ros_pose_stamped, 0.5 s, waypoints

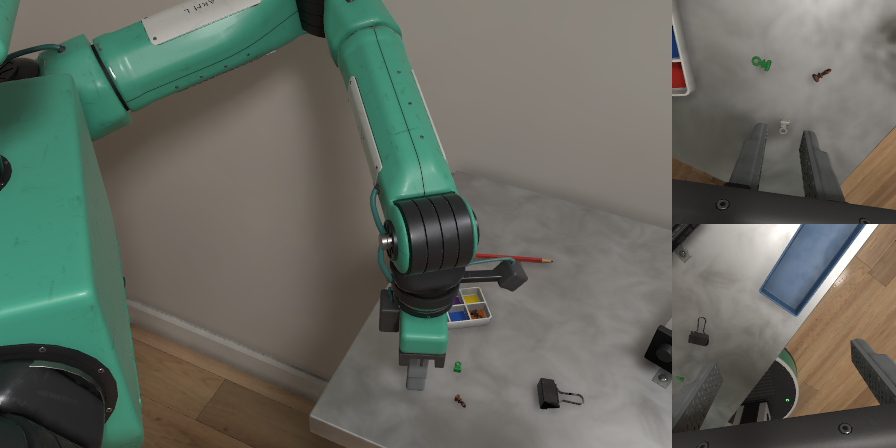R 617 -317 210, 0 0 -100, 0 -100 0, 110. L 445 -82 35, 0 0 -100, -39 -92 0, 28. Camera 205 -517 692, 24 71 -66, 95 -32 0
right_pose: {position: {x: 0.6174, y: -0.3168, z: 0.2104}, orientation: {x: -1.000, y: 0.000, z: 0.001, w: 0.001}}
right_gripper: {position: 0.1100}
left_pose: {position: {x: 0.4452, y: -0.0823, z: 0.0349}, orientation: {x: 0.980, y: -0.197, z: 0.001, w: 0.002}}
left_gripper: {position: 0.0281}

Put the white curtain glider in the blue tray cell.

right_pose: {position: {x: 0.6173, y: -0.3167, z: 0.2105}, orientation: {x: -1.000, y: 0.000, z: 0.001, w: 0.000}}
left_pose: {position: {x: 0.4461, y: -0.0821, z: 0.0132}, orientation: {x: 0.981, y: -0.192, z: 0.000, w: 0.002}}
